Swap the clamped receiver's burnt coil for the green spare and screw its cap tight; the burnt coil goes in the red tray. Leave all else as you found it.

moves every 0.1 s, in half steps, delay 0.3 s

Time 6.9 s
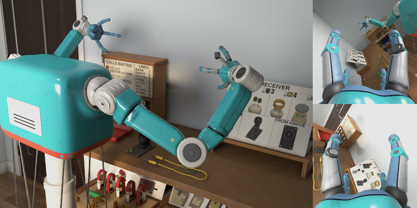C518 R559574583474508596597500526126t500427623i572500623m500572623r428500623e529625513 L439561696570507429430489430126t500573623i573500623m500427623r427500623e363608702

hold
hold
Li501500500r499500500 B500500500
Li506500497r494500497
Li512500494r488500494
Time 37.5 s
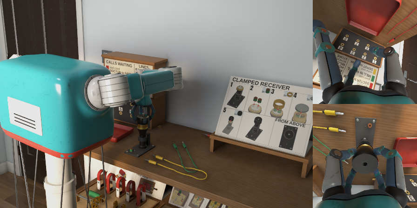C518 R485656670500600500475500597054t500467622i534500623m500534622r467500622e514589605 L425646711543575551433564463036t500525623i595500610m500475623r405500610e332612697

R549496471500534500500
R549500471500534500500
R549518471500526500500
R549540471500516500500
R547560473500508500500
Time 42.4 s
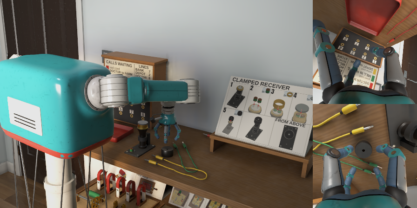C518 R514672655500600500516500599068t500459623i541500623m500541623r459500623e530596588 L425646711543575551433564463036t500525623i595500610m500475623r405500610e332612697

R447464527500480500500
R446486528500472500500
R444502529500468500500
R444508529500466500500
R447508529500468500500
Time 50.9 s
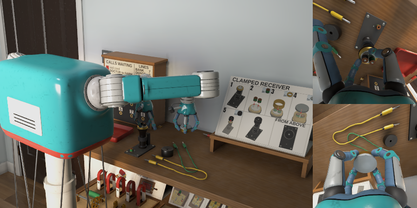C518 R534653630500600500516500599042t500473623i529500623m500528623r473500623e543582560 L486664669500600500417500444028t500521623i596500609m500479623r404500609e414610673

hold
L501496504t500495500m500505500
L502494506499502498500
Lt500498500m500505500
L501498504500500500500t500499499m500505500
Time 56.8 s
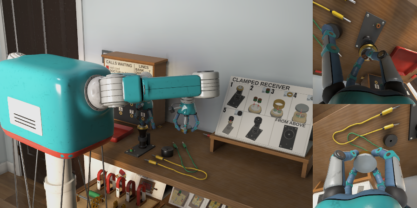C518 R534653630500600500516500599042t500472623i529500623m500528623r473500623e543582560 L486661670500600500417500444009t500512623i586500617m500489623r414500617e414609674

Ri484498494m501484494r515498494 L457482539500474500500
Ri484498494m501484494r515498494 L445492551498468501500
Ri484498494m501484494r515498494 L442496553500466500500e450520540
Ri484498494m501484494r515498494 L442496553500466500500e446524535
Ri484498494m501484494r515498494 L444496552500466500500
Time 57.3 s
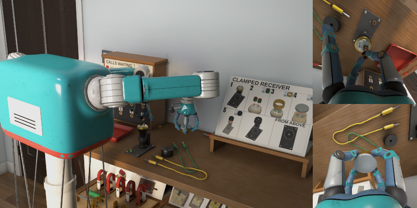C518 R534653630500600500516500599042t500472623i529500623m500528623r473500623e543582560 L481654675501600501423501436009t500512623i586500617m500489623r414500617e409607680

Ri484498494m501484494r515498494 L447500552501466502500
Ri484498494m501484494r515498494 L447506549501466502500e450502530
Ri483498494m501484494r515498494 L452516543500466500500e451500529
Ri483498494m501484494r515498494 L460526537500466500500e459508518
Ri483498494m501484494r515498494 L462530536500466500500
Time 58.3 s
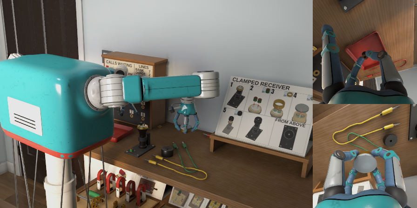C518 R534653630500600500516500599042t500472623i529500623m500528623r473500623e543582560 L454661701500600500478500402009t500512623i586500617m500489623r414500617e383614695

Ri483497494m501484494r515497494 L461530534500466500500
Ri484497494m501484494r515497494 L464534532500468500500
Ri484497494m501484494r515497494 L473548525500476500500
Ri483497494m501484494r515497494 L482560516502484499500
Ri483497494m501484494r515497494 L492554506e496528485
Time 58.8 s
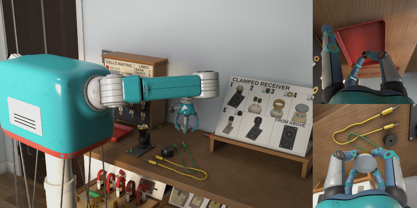C518 R534653630500600500516500599042t500472623i529500623m500528623r473500623e543582560 L444670711500600501511501401009t500512623i586500617m500489623r414500617e373619696

Ri483497494m501484494r515497494 L496536501500498500500e503522488
Ri483497494m501484494r515497495 L499518498
Ri483497494m501484494r515497495 L500506497
Ri483497494m501484494r515497495
Ri483497494m501484494r515497494
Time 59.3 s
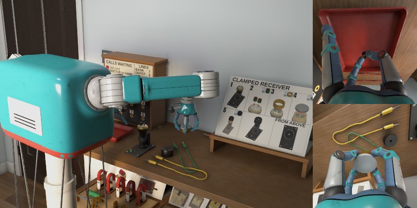C518 R534653630500600500516500599042t500472623i529500623m500528623r473500623e543583560 L439684715500600500525500403009t500512623i586500617m500489623r414500617e371625693

Ri484497494m501484494r515497494
Ri484497494m501484494r515497494
Ri483497494m501484494r515497494
Ri483497494m501484494r515497495
Ri483497494m501484494r515497495
Ri483497494m501484494r515497495 L499500498
Ri483497494m501484494r515497494 L500506500
Ri483497494m501484494r515497494 L502508499
Ri483497494m501484494r515497494 L502506499t500487493i499500501m500515491r501500501
Ri483497493m501484494r515497494 L500506497
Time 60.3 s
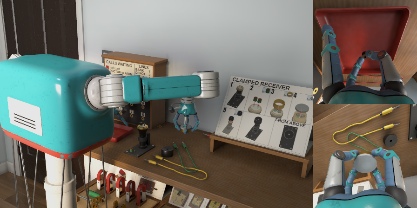C518 R534653630500600500516500599042t500472623i529500623m500528623r473500623e543583560 L439685715500600501525501403009t500512623i586500617m500489623r414500617e371625693

Ri483497493m501484494r515497494 L500508497
Ri483497494m501484494r515497495 L500508497
Ri484497494m501484494r515497494 L502506499
Ri484497494m501484494r515497494 L502506499
Ri484497494m501484494r515497494 L502506499
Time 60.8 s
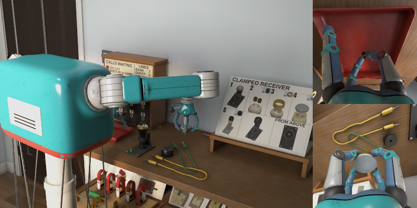C518 R534653630500600500516500599042t500472623i528500623m500528623r473500623e543583560 L440688715500600501525501403009t500511623i584500618m500488623r415500618e372626692

Ri484497494m501484494r515497494 L499508498
Ri484497494m501484494r515497494 L499508498
Ri484497494m501484494r515497494 L500506497
Ri484497494m501484494r515497494 L502506499
Ri484497494m501484494r515497494 L499496498
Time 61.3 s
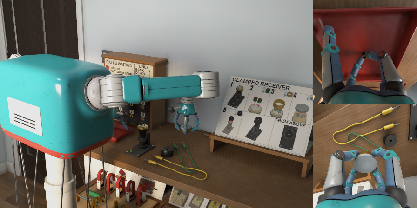C518 R534653630500600500516500599042t500472623i528500623m500528623r473500623e543583560 L441691715500600500525500403009t500511623i584500618m500488623r416500618e373627691

Ri484497494m501484494r515497494
Ri484497494m501484494r515497494
Ri484497494m501484494r515497494
Ri484497494m501484494r515497494
Ri484497494m501484494r515497494
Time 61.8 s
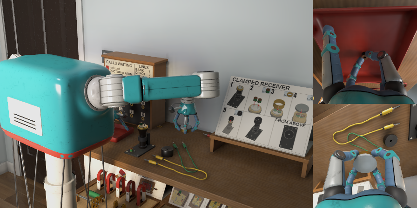C518 R534653630500600500516500599042t500472623i528500623m500528623r473500623e543583560 L441692715500600500525501403009t500511623i584500618m500488623r416500618e374627691

Ri484497494m501484494r515497494 Lt500491495m500514493
Ri484497494m501484494r515497494 Lt500496498m500506497
Ri484497494m501484494r515497494 Lt500501500m500499500r499500500
Ri484497494m501484494r515497494 Lt500502500m500498500
Ri484497494m501484494r515497494 Lt500503500m500497500
Ri484497494m501484494r515497494 Lt500504500m500496500
Ri484497494m501484494r515497494 Lt500507500i505500497m500493500r495500497
Ri484497494m501484494r515497494 Li506500496r492500494
Ri484497494m501484494r515497494 Lm500496500r492500494
Ri484497494m501484494r515497494 Lt500502500i508500494r493500494
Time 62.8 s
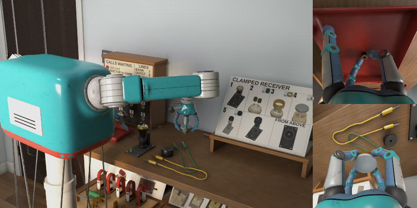C518 R534653630500600500516500599042t500472623i528500623m500528623r473500623e543583560 L441692715500600500525501403018t500515623i584500618m500484623r416500618e374627691

Ri484497494m501484494r515497494 Li507500494r495500495
Ri484497494m501484494r515497494 Lr496500497
Ri484497494m501484494r515497494
Ri484497494m501484494r515497495 L499476498i503500497r498500499
Ri484497494m501484494r515497495 L499450498
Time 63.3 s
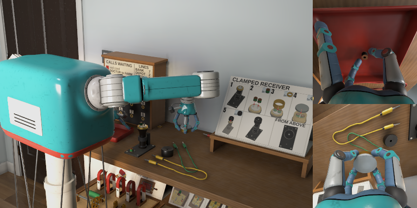C518 R534653630500600500516500599042t500472623i528500623m500528623r473500623e543583560 L441692715500600500525501403028t500521623i593500612m500479623r406500610e374627691

Ri484497494m501484494r515497494 L500436483499504498500i503500497
Ri484497494m501484494r515497494 L500436460499506498500
Ri484497494m501484494r515497494 L500450436500510500500
Ri484497494m501484494r515497494 L502466412500514500500
Ri484497494m501484494r515497494 L502476402498516501500e498518491
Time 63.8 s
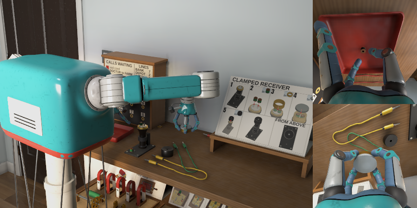C518 R534653630500600500516500599042t500472623i528500623m500528623r472500623e543583560 L441682712500600500523500403028t500521623i593500612m500479623r404500609e372624693

Ri484497494m501484494r515497494 L502478399498516501500
Ri484497494m501484494r515497494 L502476399500516500500
Ri484497494m501484494r515497494 L505476399500516500500
Ri484497494m501484494r515497495 L516480404500516500500e536496491
Ri484497494m501484494r515497495 L530484410500516500500e550488490
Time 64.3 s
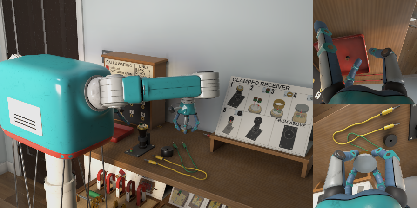C518 R534653630500600500516500599042t500472623i528500623m500528623r473500623e543583560 L442674688500600500509500400028t500521623i593500612m500479623r404500609e370626693

Ri484497494m501484494r515497494 L548490420498518501500
Ri484497494m501484494r515497494 L563496424498520501500
Ri484497494m501484494r516497494 L569500432499520498500
Ri484497494m501484494r515497494 L567506440500520497500t500499500m500501500
Ri484497494m501484494r515497494 L559528469500514500500
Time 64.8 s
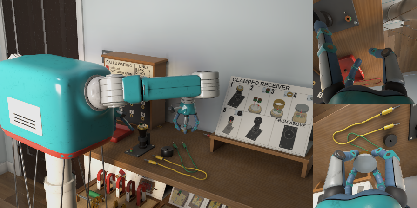C518 R534653630500600500516500599042t500472623i528500623m500528623r472500623e543582560 L451670664500600500493500400028t500521623i593500612m500479623r404500609e382625689

Ri484497494m501484494r515497494 L550552497500506500500
Ri484497494m501484494r515497494 L536554515e520516473
Ri484497494m501484494r515497494 L523542518
Ri484497494m501484494r515497495 L513524510
Ri484497494m501484494r515497495 L505508504
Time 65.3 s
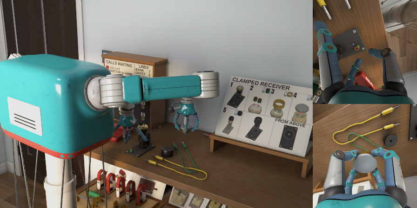C518 R534653630500600500516500599042t500472623i528500623m500528623r473500623e543583560 L467679655500600500480500402026t500520623i593500612m500480623r404500609e399625679

Ri484497494m501484494r515497494
Ri484497494m501484494r516497494 L499498498
Ri484497494m501484494r516496494
Ri484497494m501484494r515496494
Ri484496494m501484494r515496494
Ri484496494m501484494r515496494
Ri484496494m501485494r515496494
Ri484496494m501485494r515496494 L498502501
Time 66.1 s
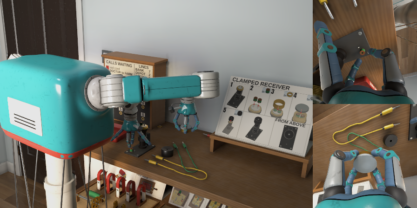C518 R534653630500600500516500599042t500472623i528500623m500528623r473500623e543583560 L470684657500600500481500402026t500520623i593500612m500480623r404500609e401626676

Ri484496494m501485494r515496494 L500504503
Ri484496494m501485494r515496494 L501506504
Ri484496494m501485494r515496494 L501506502
Ri484496494m501485494r515496494 L501506502
Ri484496494m501485494r515496494 L501506504
Ri484496494m501485494r515496494 L501506504
Ri484496494m501485494r515496494 L501508502
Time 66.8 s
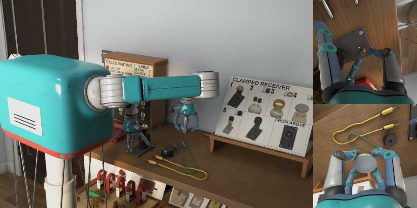C518 R534653630500600500516500599042t500472623i528500623m500528622r473500622e543583560 L470686658500600500480500402026t500520623i593500612m500480623r404500609e401627676

Ri484496494m501485494r515496494 L500508500
Ri484496494m501485494r515496494 L500506500
Ri484496494r515496494 L500506500
Ri484496494r515496494 L499508498
Ri484496494r515496495 L499508498
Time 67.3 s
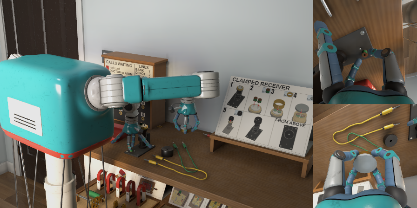C518 R534653630500600500516500599042t500472623i528500623m500528622r473500622e543583560 L471688659500600500481500402026t500520623i593500612m500480623r404500609e401627675

Ri484496494r515496495 L499506498
Ri484496494r515496495 L499506498
Ri484496494r516496494 L499508498
Ri484496494r516496494 L499508498
Ri484496494r516496494 L498508497
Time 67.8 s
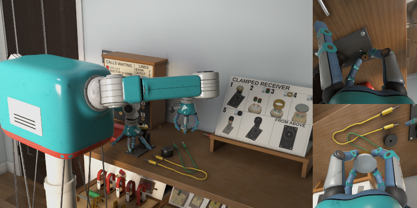C518 R534653630500600500516500599042t500472623i528500623m500528622r472500623e543583560 L471691659500600500481500402026t500520623i593500612m500480623r404500609e401628674

Ri484496494r516496494 L499498498
Ri484496494r516496494
Ri484496494r516496494
Ri484496494r516496494
Ri484496494r516496494
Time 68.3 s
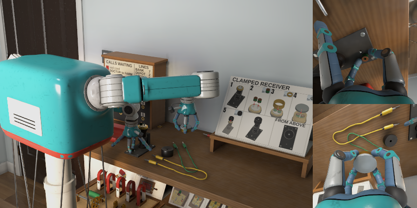C518 R534653630500600500516500599042t500472623i528500623m500528622r472500623e543583560 L471692659500600500481500402026t500519623i593500612m500480623r404500609e401628674

Ri484496494m500485495r516496494
Ri484496494r516496494 L498498497t500495500m500505500
Ri484496494r516496494 L496496498501498502500
Ri484496494r516496494 L496496498t500495500m500505500
Ri484496494r516496494 Lt500495500m500505500
Ri484496494r516496494 Lt500495500m500505500
Ri484496494r516496494 Lt500495500m500505500
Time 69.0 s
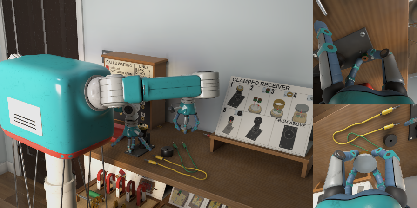C518 R534653630500600500516500599042t500472623i528500623m500528622r472500623e543583560 L471692659500600500481500402019t500516623i593500612m500483623r404500609e401628674

Ri484496494r516496494 L499496498t500499499m500503498
Ri484496494r516496494 Lt500495497i502500498m500509495r501500500
Ri484496494r516496494 Lt500491494i499500500m500515491r503500503
Ri484496494r516496494 Lt500488493i497500503m500516490r506500505
Ri484496494r516496494 Li496500503m500516491r506500505
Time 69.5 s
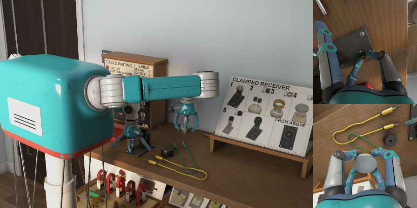C518 R534653630500600500516500599042t500472623i528500623m500528622r472500623e543583560 L471692659500600500481500402012t500512624i593500612m500487624r404500609e401628674

Ri484496494r516496494 L499496498i496500503r506500504
Ri484496494r516496494 L499490498r505500503
Ri484496494r516496494 L500484500i496500502r503500502
Ri484496494r516496494 L500482500i498500501r505500503
Ri484496494r516496494 L498476497i498500501r506500503
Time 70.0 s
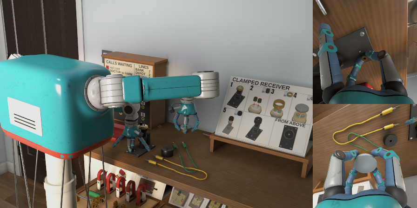C518 R534653630500600500516500599042t500472623i528500623m500528622r472500623e543583560 L471692659500600500481500402009t500511623i588500615m500489622r412500615e401628674

Ri484496494r516496494 L487462490i496500502r505500503
Ri484496494r516496494 L478446481i495500503r504500502
Ri484496494r516496494 L470428473m500515492r504500502
Ri484496494r516496494 L467418469500502500500i496500502r503500501e488486521
Ri484496494r516496494 L476424478500514500500
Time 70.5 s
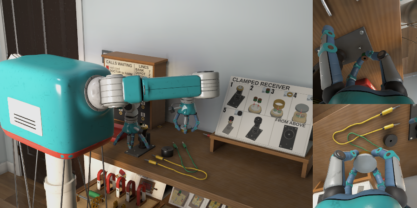C518 R534653630500600500516500599042t500472623i528500623m500528622r472500623e543583560 L470687659500600500481500402009t500511623i584500618m500489622r419500619e401626676

Ri484496494r516496494 L486432488500524500500r502500501
Ri484496494r516496494 L494438495501530502500e510454520
Ri484496494r516496494 L497444500501534502500i498500501e511446522
Ri484496494r516496494 L501446502498536501500e510450517
Ri484496494r516496494 L508452504498536501500e512462509
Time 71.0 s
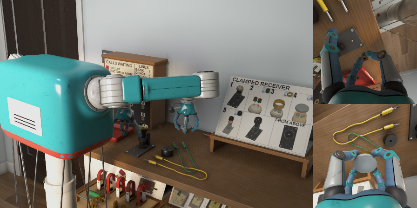C518 R534653630500600500516500599042t500472623i528500623m500528622r472500623e543583560 L463667652500600500472501404009t500511622i578500621m500488623r423500621e399621682

Ri484496494m500486495r516496494 L528466521500534500500e519468498
Ri484496494r516496494 L550480537500536500500e527470490
Ri484496494r516496494 L565490547500536500500
Ri484496494r516496494 L567496550500536500500
Ri484496494r516496494 L568498552500536500500
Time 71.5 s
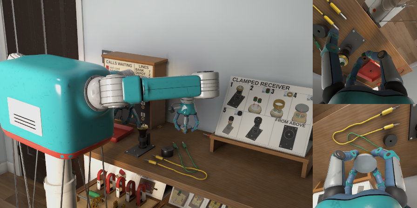C518 R534653630500600500516500599042t500472623i528500623m500528622r472500623e543583560 L466654655500600500442500419009t500511622i576500622m500488623r424500622e402609686

Ri484496494r516496494 L562500546502532499500
Ri484496494r516496494 L535510527502520499500
Ri484496494r516496494 L512518509
Ri484496494r516496494 L501514502
Ri484496494r516496494
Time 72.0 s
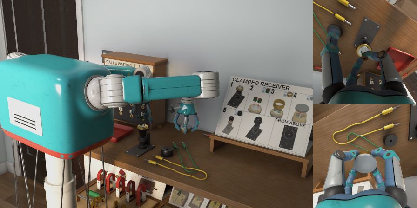C518 R534653630500600500516500599042t500472623i528500623m500528622r472500623e543583560 L484653668500600500419500442009t500511622i576500622m500488623r424500622e413600678

Ri484496494r516496494
Ri484496494r516496494
Ri484496494r516496494 L497498500
Ri484496494r516496494
Ri484496494r516496494
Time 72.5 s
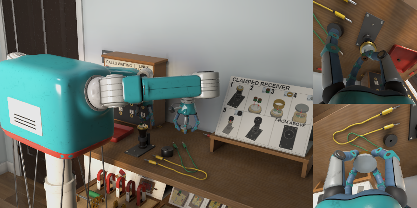C518 R534653630500600500516500599042t500472623i528500623m500528622r472500623e543583560 L486656670500600500417500445009t500511622i576500622m500488623r424500622e414601676

Ri484496494r516496494
Ri484496494r516496494
Ri484496494r516496494 L498500497503500500500
Ri484496494r516496494 L496506495504500502500
Ri484496494r516496494 L496508495504500502500
Ri484496494r516496494 L498508497
Ri484496494r516496494 L498506497
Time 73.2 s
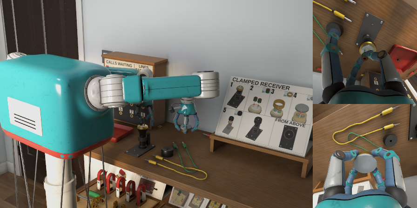C518 R534653630500600500516500599042t500472623i528500623m500528622r472500623e543583560 L486657670500600502417501445009t500511622i576500622m500488623r424500622e414601676

Ri484496494r516496494 L499506498
Ri484496494r516496494 L499508498
Ri484496494r516496494 L499510498
Ri484496494r516496494 L499496498
Ri484496494r516496494
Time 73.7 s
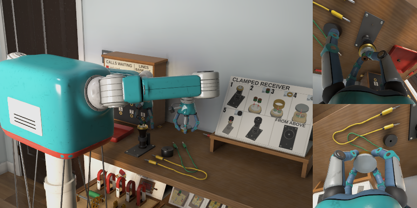C518 R534653630500600500516500599042t500472623i528500623m500528622r472500623e543583560 L486660669499600503417501444009t500511622i576500622m500489623r424500622e415602676

Ri484496494r516496494
Ri484496494r516496494
Ri484496494r516496494 L499496498
Ri484496494r516496494
Ri484496494r516496494
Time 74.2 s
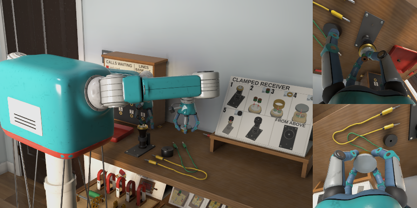C518 R534653630500600500516500599042t500472623i528500623m500528622r472500623e543583560 L486660669499600503417501444009t500511622i576500622m500488623r424500622e415602676

Ri484496494r516496494 L499488498
Ri484496494r516496494 L499480498
Ri484496494r516496494 L497484500
Ri484496494r516496494 L497492500
Ri484496494r516496493 L499496498
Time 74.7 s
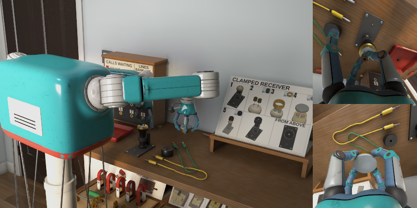C518 R534653630500600500516500599042t500472623i528500623m500528622r472500623e543583560 L486658669499600503417501444009t500511622i576500622m500488623r424500622e415602676

Ri484496494r516496493
Ri484496494r516496494
Ri484496494r516496494
Ri484496494r516496494
Ri484496494r516496494
Ri484496494r516496494
Ri484496494r516496494 L497500500
Ri484496494r516496494 L498506501502500499500
Ri484496494r516496494 L500508503
Ri484496494r516496494 L498508501503500500500
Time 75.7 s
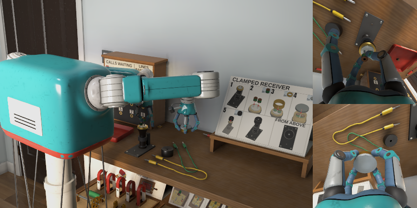C518 R534653630500600500516500599042t500472623i529500623m500528622r473500622e543583560 L486657669499600503417501444009t500511622i576500622m500488623r424500622e415601676

Ri484496494r516496494 L497508500
Ri484496494r516496494 L499508498
Ri484496494r516496494 L499508498
Ri484496494r516496494 L499510498
Ri484496493r516496494 L499508498
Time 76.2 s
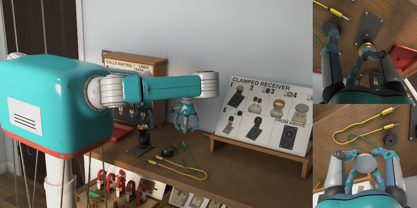C518 R534653630500600500516500599042t500472623i529500623m500528622r473500622e543583560 L486660670499600504417502444009t500511622i576500622m500488623r424500622e415602676

Ri484496493r516496494 L499508498
Ri484496494r516496494 L497508500
Ri484496494r516496494 L497508500
Ri484496494r516496494 L499496498
Ri484496494r516496494
